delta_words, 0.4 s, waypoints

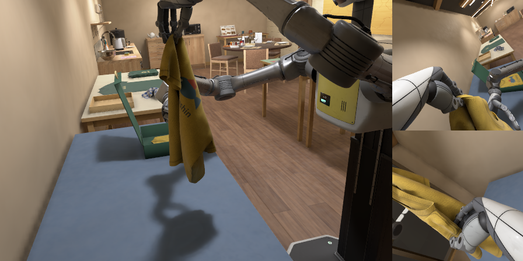R -40 301 944, 78 5 -62, -62 20 -76, 28, tips 15 28 134, 25 72 135, 7 72 135, -11 70 132. L -70 62 895, -24 94 24, 67 34 -66, 0, tips 17 -43 135, 27 -55 136, 8 -53 136, -11 -51 132. Base. Camera 649, -2 36 93, 100 7 0

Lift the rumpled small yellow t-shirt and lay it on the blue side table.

R right 6 down 1 near 1 tipaway 0 close 11t500504500i500492500m500492500r500490500 L right 0t507454473i490528485m497515491r500500500 B500500500
